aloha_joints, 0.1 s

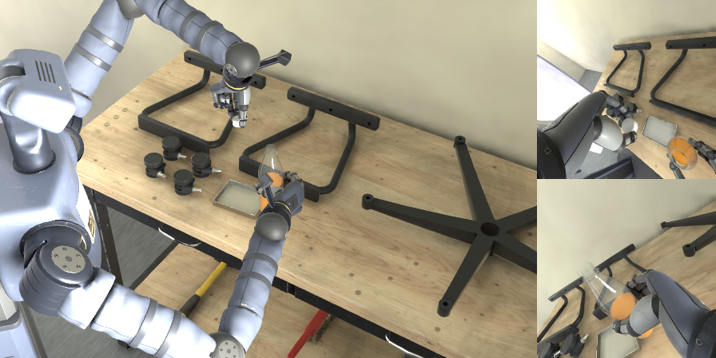R joints 57 24 -67 94 -111 27 -112, 548 126 1016, -24 90 -37, 97 25 0, 52, tips 14 9 125, 21 77 125, 4 76 125, -13 76 121, -27 73 110. L joints 137 27 -125 97 117 -105 152, 483 204 1160, 2 -15 -99, 17 -97 15, 21, tips 15 -27 124, 24 -62 126, 7 -63 125, -10 -43 56, -22 -42 51. Torso joints 699. Camera 247 -1135 2211, 16 72 -67, 97 -23 0
[2.399, 0.475, -2.183, 1.687, 2.048, -1.824, 2.646, 0.21, 0.015, -0.027, 0.124, 0.024, -0.062, 0.126, 0.007, -0.063, 0.125, -0.010, -0.043, 0.056, -0.022, -0.042, 0.051, 0.992, 0.423, -1.175, 1.647, -1.943, 0.463, -1.958, 0.54, 0.014, 0.009, 0.125, 0.021, 0.077, 0.125, 0.004, 0.076, 0.125, -0.013, 0.076, 0.121, -0.027, 0.073, 0.110, 0.699]

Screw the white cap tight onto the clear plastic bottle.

[2.402, 0.515, -2.173, 1.704, 2.051, -1.800, 2.642, 0.06, 0.020, -0.062, 0.109, 0.021, -0.043, 0.118, 0.006, -0.046, 0.117, -0.010, -0.042, 0.056, -0.021, -0.041, 0.052, 0.974, 0.348, -1.188, 1.682, -2.047, 0.494, -1.882, 0.39, 0.016, 0.028, 0.123, 0.021, 0.066, 0.124, 0.004, 0.071, 0.124, -0.012, 0.073, 0.121, -0.027, 0.073, 0.110, 0.699]
